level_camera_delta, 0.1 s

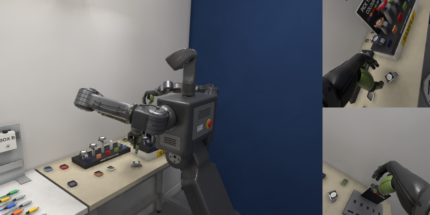R -92 370 1649, -30 93 22, -74 -37 56, 16, tips 15 31 125, 24 62 125, 6 62 125, -10 40 66, -22 39 59. L -125 549 1271, -9 100 -2, 16 0 -99, 47, tips 15 -16 125, 24 -78 126, 7 -78 125, -10 -40 66, -21 -39 59. Base. Camera 657, 1 23 97, 100 -3 0

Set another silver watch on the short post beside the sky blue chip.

R500500500500500500501t500500500i500500500m500500500r500500500l500500500 L504534498500492501500t500500500i500499500m500500500l499500500 B500500500
